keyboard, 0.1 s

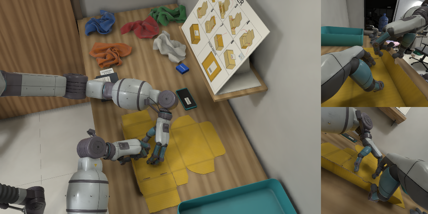R -105 1173 668, 21 98 6, 93 -22 29, 26, tips 24 26 133, 25 91 135, 8 54 93. L -61 1216 720, -54 78 -31, -36 12 92, 71, tips 29 -14 153, 30 -105 154, 8 -106 153. Base. Camera 1239, 0 78 63, 100 0 0

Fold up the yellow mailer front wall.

R> d7 w2 i1 l3 x1 L> z3
